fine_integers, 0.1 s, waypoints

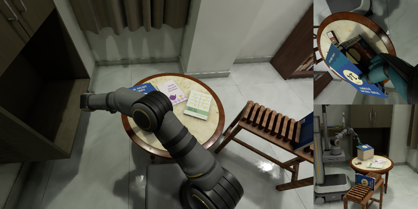R 459 239 655, 50 -86 -7, -2 7 -100, 6, tips 13 29 105, 21 47 105, 6 48 105. Base. Camera 14 156 1230, 60 -3 -80, -5 -100 0
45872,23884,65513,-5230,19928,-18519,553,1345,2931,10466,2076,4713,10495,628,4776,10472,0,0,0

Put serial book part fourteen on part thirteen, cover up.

45738,23890,63904,-5413,19954,-18577,0,1704,5306,9462,1790,3615,10024,527,4061,10168,-3,-10,0
